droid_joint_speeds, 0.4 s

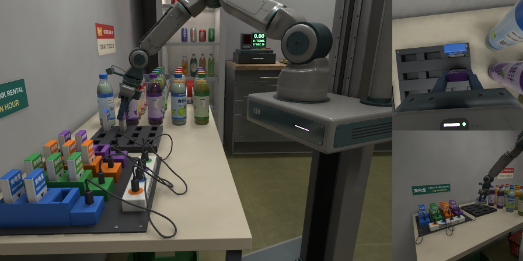R joints 68 58 35 91 -49 25 13, 533 -424 78, 32 -13 -94, -38 -93 0, 45. Torso joints 591. Base. Camera 707 685 357, -38 -87 -30, -92 40 0

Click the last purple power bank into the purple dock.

[-0.11, -0.24, 0.05, 0.17, 0.04, 0.06, 0.20, 0.68, 0.000, 0.000, 0.000, 0.000]
